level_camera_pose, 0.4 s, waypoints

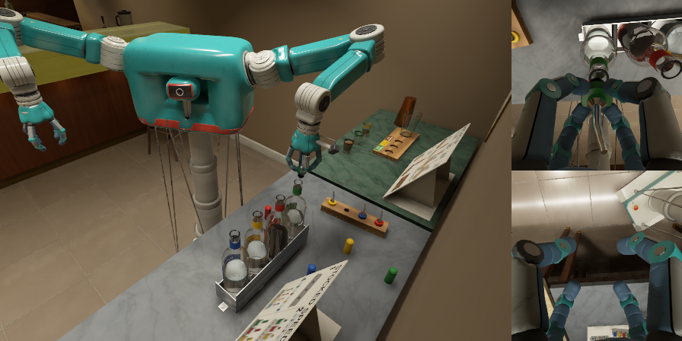R -633 460 765, 1 100 0, 100 -1 -3, 56, tips 0 -35 123, 34 0 123, 0 35 123, -35 0 123. L 146 485 678, -1 100 2, -2 1 -100, 23, tips 0 18 122, 18 0 122, 0 -19 122, -19 0 122. Base. Camera 814, 1 59 81, 100 -2 0
R342615441501600500600499497056t500500500i500500500m500500500r500500500 L537621420499600502498501400023t500500500i500500500m500500500r500500500 B500500500

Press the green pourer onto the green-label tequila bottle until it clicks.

L534622419499600501502501400008t500479488i472500482m500531479r530500481
